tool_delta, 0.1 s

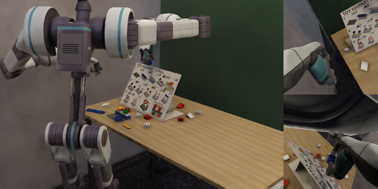R 41 519 2150, 12 99 -3, -45 3 -89, 13, tips 24 34 133, 27 80 136, 9 56 79. L -337 653 2338, 6 99 -11, -75 -3 -66, 24, tips 24 -27 133, 25 -89 135, 9 -55 92. Base. Camera 826, 0 32 95, 100 0 0

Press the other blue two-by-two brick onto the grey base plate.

R464547492501500486487t501511496i502488494m500500500 L500500500500500500501t500500500i500500500m500500500 B500500500
